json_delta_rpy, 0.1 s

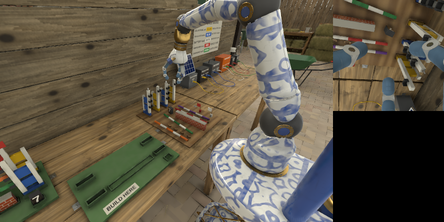R 554 -59 1120, 18 0 -98, 95 -26 17, 59, tips 0 -38 146, 33 19 147, -32 19 147. Base. Camera 37 543 1407, 59 -61 -53, -72 -69 0

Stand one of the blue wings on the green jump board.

{"arm": {"position": {"x": 10.8, "y": 5.7, "z": -4.2}, "rotation": {"roll": 0.8, "pitch": -0.2, "yaw": -4.0}, "grip": 0.41}}
